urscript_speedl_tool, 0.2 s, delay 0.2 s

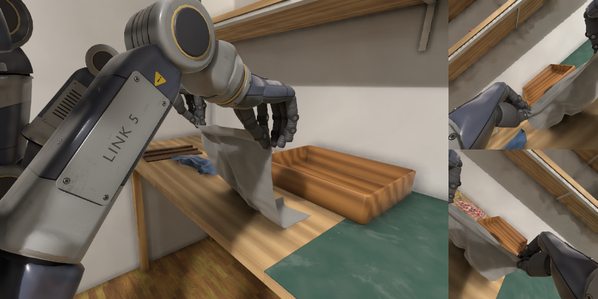R 74 92 402, 32 89 32, 63 -45 63, 0, tips 15 42 125, 23 50 126, 4 49 125, -13 47 122, -28 49 110. L -63 92 592, 41 89 20, -80 46 -39, 0, tips 13 -42 125, 23 -53 126, 5 -48 125, -12 -47 122, -27 -49 110. Base. Camera 1070, 0 27 96, 100 -1 0

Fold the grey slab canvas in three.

speedl(in_tool([0.000, 0.047, -0.126, 0.19, 0.01, 0.00]), a=5) # right
rq_move(254) # right
set_thumb([0.000, 0.000, 0.000]) # right
set_index([0.000, 0.000, 0.000]) # right
set_middle([0.000, 0.000, 0.000]) # right
set_ring([0.000, 0.000, 0.000]) # right
set_little([0.000, 0.000, 0.000]) # right
speedl(in_tool([0.005, -0.049, -0.126, -0.18, 0.00, 0.00]), a=5) # left
rq_move(255) # left
set_thumb([0.000, 0.000, 0.000]) # left
set_index([0.000, 0.000, 0.000]) # left
set_middle([0.000, 0.000, 0.000]) # left
set_ring([0.000, 0.000, 0.000]) # left
set_little([0.000, 0.000, 0.000]) # left
set_base([0.000, 0.000, 0.00])
